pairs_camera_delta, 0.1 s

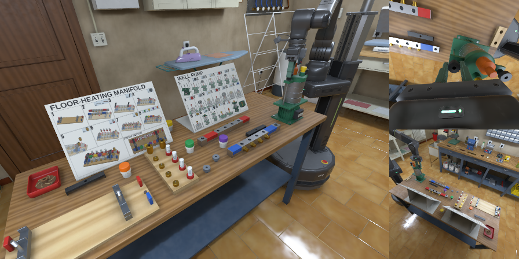R 455 -266 883, 4 85 52, 60 -44 67, 28. Base. Camera 1297, -4 -85 -52

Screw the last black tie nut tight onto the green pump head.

position x=+0 y=+0 z=+0 rotation rx=+1.3 ry=+23.8 rz=+14.6 grip=-28 | base forward=+0 left=+0 turn_left=+0.0
